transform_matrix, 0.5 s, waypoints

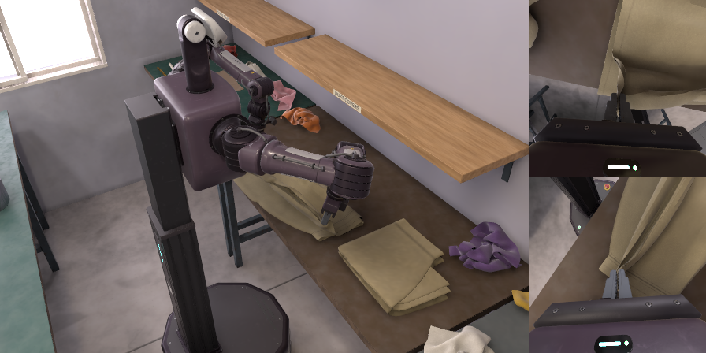R 344 -202 64, -19 21 -96, 74 68 0, 3. L 274 215 89, -28 -5 -96, 18 -98 0, 3. Base. Camera -330 -1257 1176, 33 73 -59, 89 -45 -7
right matrix: -0.648 0.738 -0.190 0.344 0.708 0.675 0.207 -0.202 0.281 0.000 -0.960 0.064; gripper: 0.003
left matrix: 0.944 0.181 -0.275 0.274 0.173 -0.983 -0.055 0.215 -0.281 0.004 -0.960 0.089; gripper: 0.003
base: 0.000 0.000 0.000

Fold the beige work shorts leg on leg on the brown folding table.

right matrix: -0.681 0.709 -0.183 0.340 0.684 0.705 0.186 -0.202 0.261 0.001 -0.965 0.054; gripper: 0.000
left matrix: 0.962 0.089 -0.256 0.269 0.085 -0.996 -0.026 0.215 -0.258 0.003 -0.966 0.071; gripper: 0.000
